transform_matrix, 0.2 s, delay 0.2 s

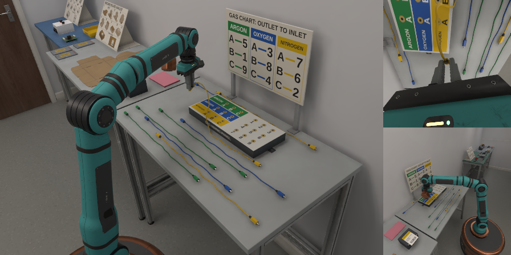R 681 294 1038, 0 2 -100, -95 -32 0, 13. Base. Camera 20 -823 1717, 41 71 -57, 83 -55 -8
matrix: 0.319 -0.948 -0.001 0.681 -0.948 -0.319 0.018 0.294 -0.017 -0.005 -1.000 1.038; gripper: 0.013
base: 0.000 0.000 0.000

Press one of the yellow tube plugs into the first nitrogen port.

matrix: 0.312 -0.935 0.167 0.711 -0.833 -0.354 -0.426 0.226 0.457 -0.006 -0.889 1.020; gripper: 0.000
